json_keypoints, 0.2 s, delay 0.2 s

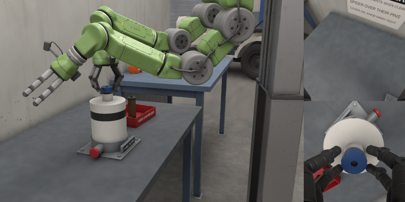R 522 83 243, 1 0 -100, 82 58 1, 41, tips 19 -29 146, 18 28 146, -18 28 146, -18 -29 146. L 667 326 291, 75 16 -65, 21 -98 0, 126, tips 19 98 129, 18 -98 131, -18 -98 131, -18 98 131. Base. Camera 201 1182 524, 13 -95 -28, -99 -13 -1
{"right": {"points": [520.7, 83.5, 362.8, 497.0, 65.9, 242.6, 546.5, 100.8, 243.0], "thumb": [18.6, -28.9, 146.1], "index": [18.4, 27.7, 146.1], "middle": [-18.4, 28.3, 145.9], "ring": [-18.4, -28.9, 146.4]}, "left": {"points": [577.5, 307.5, 368.0, 682.5, 254.9, 290.9, 651.8, 397.8, 290.2], "thumb": [18.7, 97.9, 129.4], "index": [18.4, -98.0, 131.4], "middle": [-18.4, -98.4, 131.2], "ring": [-18.4, 98.0, 131.4]}, "base": [0.0, 0.0, 0.000]}

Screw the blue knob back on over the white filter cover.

{"right": {"points": [520.9, 82.6, 362.0, 519.4, 51.9, 241.9, 523.6, 114.1, 242.2], "thumb": [18.6, -29.8, 146.3], "index": [18.4, 29.1, 146.2], "middle": [-18.4, 29.9, 146.0], "ring": [-18.4, -30.4, 146.5]}, "left": {"points": [577.5, 307.3, 368.2, 682.5, 254.8, 291.0, 651.8, 397.6, 290.3], "index": [18.4, -99.2, 130.2], "middle": [-18.4, -98.5, 130.9], "ring": [-18.4, 99.4, 130.8]}, "base": [0.1, -0.1, 0.000]}
